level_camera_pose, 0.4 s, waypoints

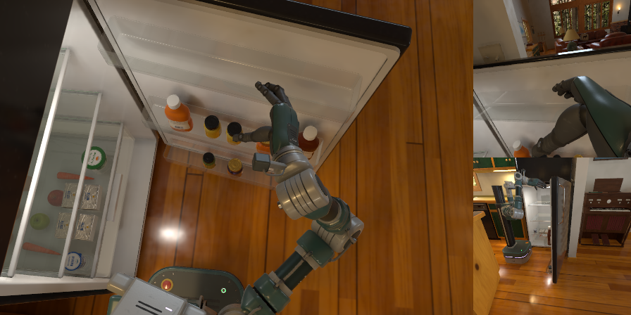R 24 731 330, -62 60 50, 43 -28 86, 96, tips 15 -12 123, 21 105 124, 4 106 126, -13 107 122, -27 101 104. Camera 1827, 0 95 30, 100 0 0
R506683333438560550543472586096t500500500i500500500m500500500r500500500l500500500

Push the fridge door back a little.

done
